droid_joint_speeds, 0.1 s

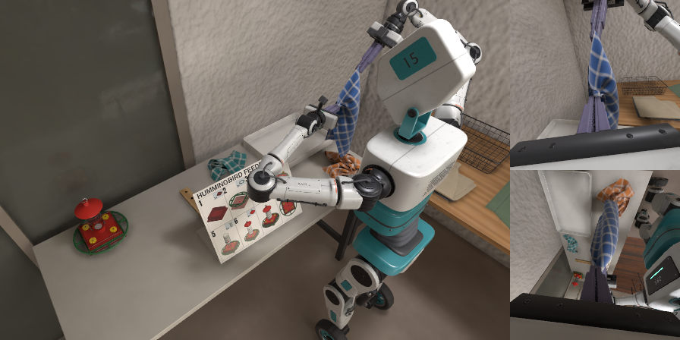R joints 153 51 -113 87 -30 87 -44, 406 -169 520, 15 60 -79, -99 9 -12, 2. L joints 93 51 -81 126 -81 21 -1, 407 -60 383, 22 -95 -23, -97 -23 -1, 3. Torso joints 400. Base. Camera -254 923 1120, 56 -46 -69, -64 -77 0

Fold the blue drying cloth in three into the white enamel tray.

[0.00, 0.00, 0.00, 0.00, 0.00, 0.00, 0.00, 1.00, 0.00, 0.00, 0.00, 0.00, 0.00, 0.00, -0.01, 1.00, 0.000, 0.000, 0.000, 0.00]
